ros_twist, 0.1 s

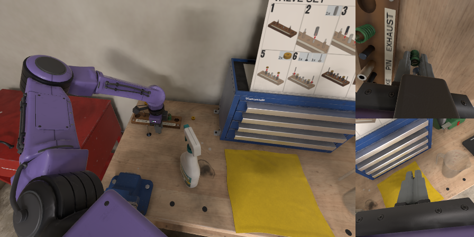R 462 -227 1272, 76 7 -64, 9 -100 -1, 4. L 474 406 917, 0 0 -100, -89 -46 0, 19. Base. Head 35 48. Camera 115 45 1547, 55 38 -74, 57 -82 0

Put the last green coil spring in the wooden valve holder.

right_twist: {linear: {x: 0.000, y: 0.000, z: 0.000}, angular: {x: 0.00, y: 0.00, z: 0.00}}
right_gripper: {position: 0.004}
left_twist: {linear: {x: -0.002, y: 0.004, z: 0.175}, angular: {x: 0.00, y: 0.00, z: 0.00}}
left_gripper: {position: 0.015}
cmd_vel: {linear: {x: 0.000, y: 0.000}, angular: {z: 0.00}}
head: {pan: 0.00, tilt: 0.00}
